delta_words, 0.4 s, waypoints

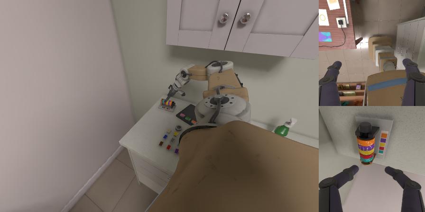R 61 496 728, -37 85 38, -40 22 -89, 55, tips 0 -36 146, 0 36 146. L -335 155 -93, 0 100 0, 49 0 87, 126, tips 0 75 146, 0 -74 147. Base. Head -61 38. Camera 611, 0 62 78, 100 0 0

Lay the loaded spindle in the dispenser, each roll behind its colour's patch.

R left 28 up 16 near 51 tipaway 0 open 1i500500500 L near 1 tipaway 0 B500500500 E501500
